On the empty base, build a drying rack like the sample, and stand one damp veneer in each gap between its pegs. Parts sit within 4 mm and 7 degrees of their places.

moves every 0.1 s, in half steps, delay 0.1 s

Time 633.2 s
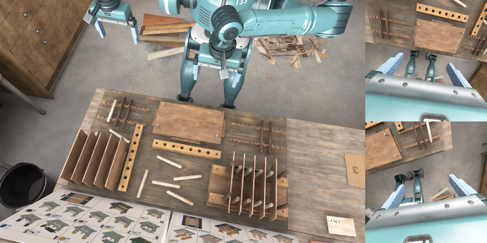C564 R447649402500600499403500523110e428601474 L526653360500600500403500524110e598611379

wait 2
R494500502498502500500
R486498504498504498500
R478498507496508498500
R472500511494510498500e491512526
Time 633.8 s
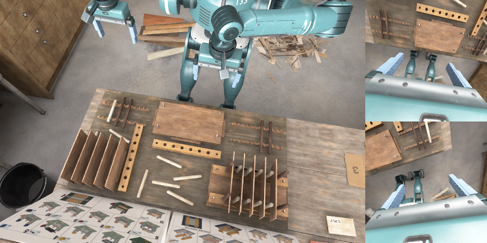C564 R445649402501600498403501525110e427602475 L526653360500600500403500524110e598611379

R466500515494512496500e489516532
R458502517492514496500e485526534
R452506519492516494500e483534538
R450510521492516492500e481540540
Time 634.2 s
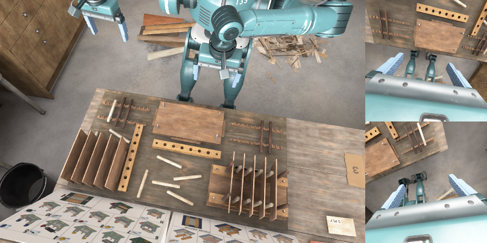C564 R437649405503600492406505534110e424606481 L526653360500600500403500524110e598610379

R450514521490516490500e479546540
R452522521490516490500e477554537
R454530519490516488500e477562533
R460536513492514486500
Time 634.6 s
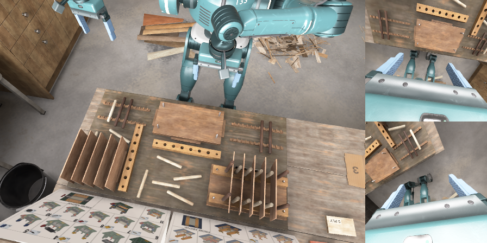C564 R427653410510598485412516544110e420617489 L526653360500600500403500524110e598610379

R468542507492512486500
R476548499492508486500e476580507
R486552490494504484500e476582493
R499554478496502484500e478578479
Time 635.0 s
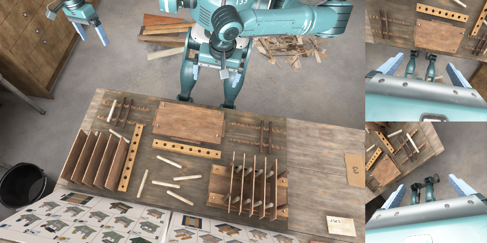C564 R421662410520595478418529549110e415632493 L526653360500600500403500524110e598611379

R509554468496498486500e481572470
R519548460496494488500e485566460
R529540453498492492500e485560450
R537534449500490494500e489550440 Le500494500
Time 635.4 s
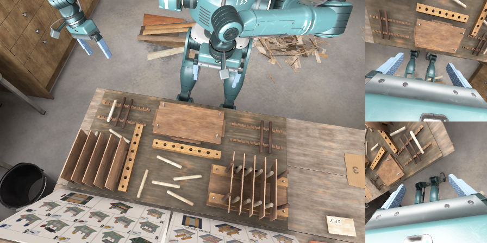C564 R423673403530592476420538546110e411648487 L526653360500600500403500524110e598611380

R541526447500486498500e493534438 Le500496502
R543518447500486500500e496524434
R545510449502486504500e498510432
R547504449502486506500e502502430
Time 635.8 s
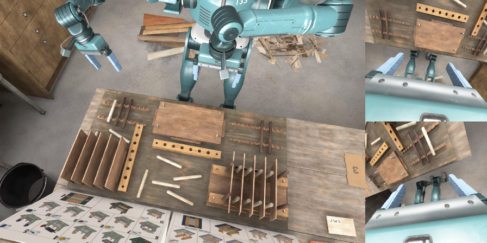C564 R432678391534592480416539538110e409657474 L526653360500600500403500524110e598610380

R543496453502486510500e503492436
R541494457502486512500e508486434
R539488461502486516500e507476440
R535486463502488518500e509470444
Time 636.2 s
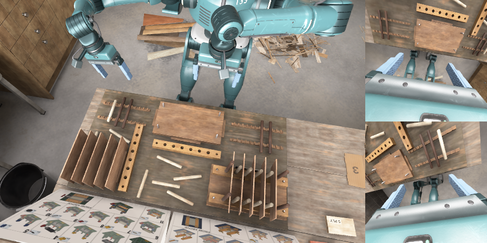C564 R442677382528595485410531529110e410656459 L526653360500600500403500524110e598610380

R529484467502490518500e511466450 Le500498502
R525482471502492518500e513464456 Le500504498
R521482476500492520500e513466464
R517482478500494518500e513468470
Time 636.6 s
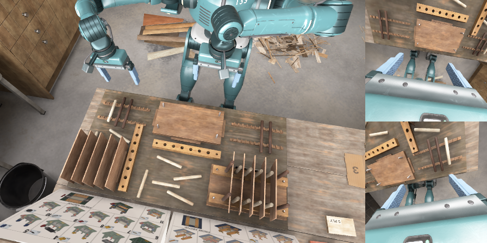C564 R448673375515598487404517523110e413648448 L525653360500600500403500524110e598610380

R512482482500496518500e513468474
R510482486500496516500e513468478
R508486488500498512500e510474484
R504488490500498510500e508480488
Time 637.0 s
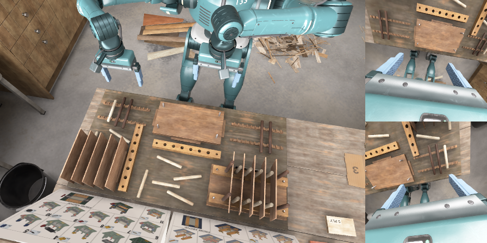C564 R451670371503599487402505520110e416641442 L526653360500600500403500524110e598610379

R502492494500498508500e506486492
R502494498e504490496
R500498498498500502500
hold
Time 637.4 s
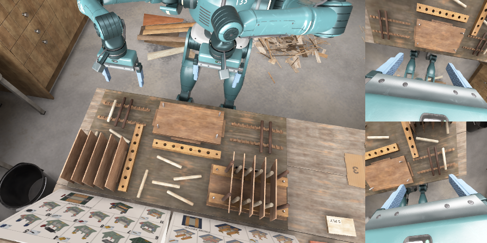C564 R451668370498599487402501519110e417638440 L526653360500600500403500524110e598611380

hold
R502514490500510500460 L522500501498500502500
R503526478500522498460 L548500499498500504500
R505530474502540498460 L574498496494502508500
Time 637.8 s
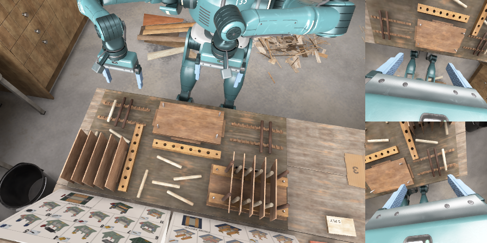C564 R451670369497599486403501524100e417638440 L528653360500600499403500524110e599611380

R503528474500554498460 L590496496490502512500
R501524476500562496460 L600496498488502514500e622514523
R501522478500562496468 L604498498490502514500e621520533
R501520478500562498500 L600504496490502512500
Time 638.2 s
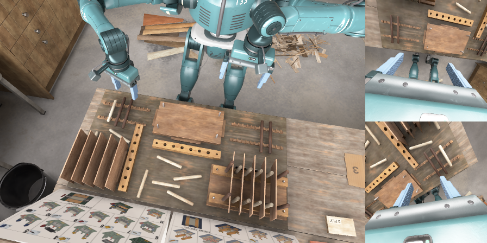C564 R452675363495599488420503560064e420639435 L548652360491599492404493525110e621613382

R503522478498564498500 L594512496492502510500
R503520478498564496500 L572514498494502508500
R501520478500564496500 L550512499
R501520478500562496500 L524508499
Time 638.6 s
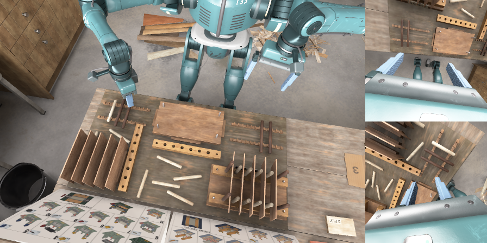C564 R452680358493599491456505590046e422640430 L566655359483598486405487527110e643621390

R500522480498562496500
R502522480498562496500
R502520480500564496500
R503520478500564498500e516496480
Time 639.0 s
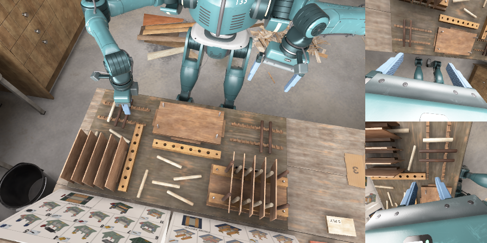C564 R452684354493600493501507600046e425642426 L568655359483598486405488527110e645622391

R502522480500562498500e514502482 L500500500
R502520480498562496500e512506484
R502522480498562496500
R502522480500564496500
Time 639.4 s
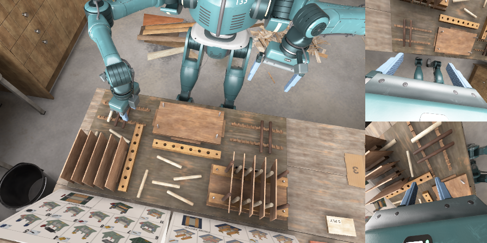C564 R453689349493600496546506589046e428642422 L568655359484598486405488527110e645622391

R502522482500562496500
R502522482500562498500
R502524482500562498500
R502524482498562496500
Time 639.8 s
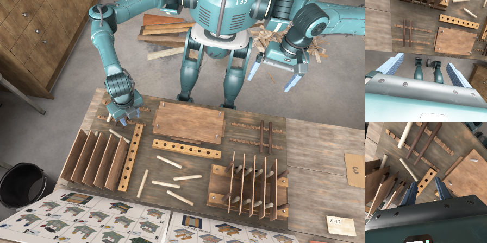C564 R454694345495600499581504559046e432644418 L568655359484598486405488527110e645622391

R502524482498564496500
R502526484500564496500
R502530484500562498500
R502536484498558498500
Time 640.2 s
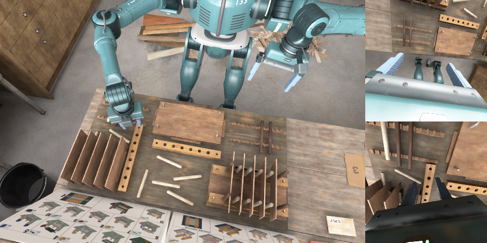C564 R454699342498600501599502515046e435647415 L568655359484598486405488527110e645622391

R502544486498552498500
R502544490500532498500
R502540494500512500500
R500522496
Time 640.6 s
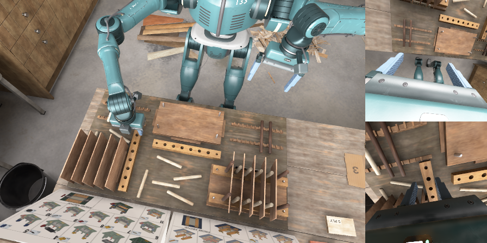C564 R455708339500600500599500485046e437652412 L568655359484598486405488527110e645622391

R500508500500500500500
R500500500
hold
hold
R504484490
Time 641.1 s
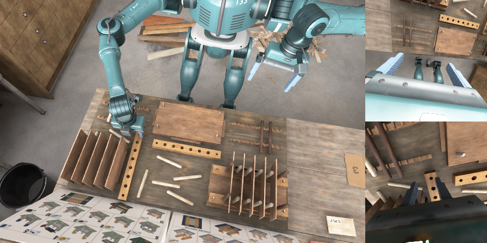C564 R455710339500600500599500485046e437653412 L568655359484598486405488527110e645622391

R508468482496500500500
R510460480480500504500
R506464484464500507500
R502468486450500509500
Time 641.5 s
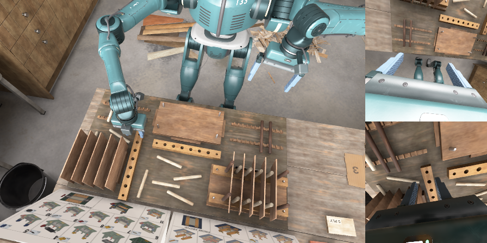C564 R457704335498600490599500485046e437651412 L568655359484598486405488527110e645622391

R502474486444500509500
R504480486442500509500
R504486486446498509500
R502508484458498507500
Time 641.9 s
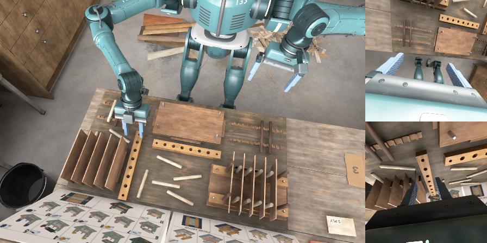C564 R457698333492587451599500484046e426650424 L568655359483598486405488527110e645622391

R500530480472498503500e492518512
R498540482486500502500
R498534488
R498520494
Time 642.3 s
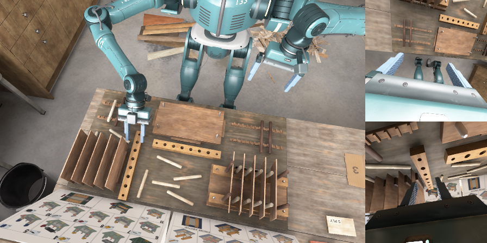C564 R457704329491577436599500485046e423654428 L568655359484598486405488527110e645622391

R500508498
hold
R500500500
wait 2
R498516492500500500497
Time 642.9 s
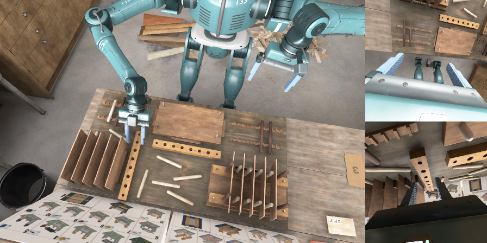C564 R457706328491577436599500485046e423655427 L568655359484598486405488527110e645622391

R496532486500500500497
R496538486 L500500500
R498530490
R498520492
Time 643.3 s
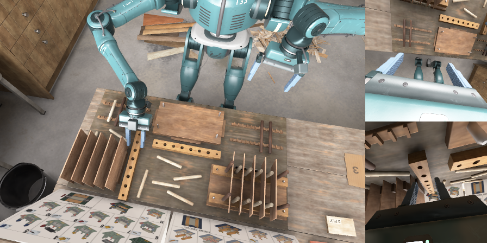C564 R457711326491577437599500485043e425657426 L568655359484598486405488527110e645622391

R500514494500500500460
R500508498500500500460
R498504500500500500466
R498502500
